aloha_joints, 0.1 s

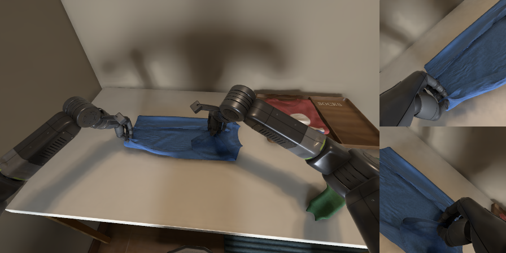R joints 70 24 -65 98 45 -85 57, 530 -32 870, -12 7 -99, 98 16 -11, 0, tips 16 44 122, 22 57 126, 5 55 124, -13 51 121, -27 53 109. L joints 42 55 -34 103 57 -75 26, 505 303 825, -15 -7 -99, -98 13 14, 0, tips 17 -43 122, 22 -58 125, 4 -58 125, -12 -51 121, -28 -53 109. Torso joints 241. Base. Head 6 41. Camera 120 10 1330, 68 7 -73, 10 -100 -1
[0.734, 0.952, -0.597, 1.803, 0.989, -1.309, 0.448, 0.00, 0.017, -0.043, 0.122, 0.022, -0.058, 0.125, 0.004, -0.058, 0.125, -0.012, -0.051, 0.121, -0.028, -0.053, 0.109, 1.224, 0.414, -1.137, 1.717, 0.791, -1.487, 0.987, 0.00, 0.016, 0.044, 0.122, 0.022, 0.057, 0.126, 0.005, 0.055, 0.124, -0.013, 0.051, 0.121, -0.027, 0.053, 0.109, 0.241, 0.000, 0.000, 0.000, 0.098, 0.722]

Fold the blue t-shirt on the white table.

[0.779, 0.918, -0.615, 1.744, 0.998, -1.346, 0.420, 0.00, 0.017, -0.057, 0.116, 0.021, -0.045, 0.120, 0.004, -0.052, 0.123, -0.012, -0.051, 0.122, -0.028, -0.053, 0.109, 1.249, 0.373, -1.127, 1.583, 0.826, -1.457, 0.911, 0.00, 0.017, 0.059, 0.115, 0.020, 0.044, 0.121, 0.005, 0.050, 0.122, -0.013, 0.051, 0.121, -0.028, 0.053, 0.109, 0.241, 0.000, 0.000, 0.000, 0.100, 0.723]
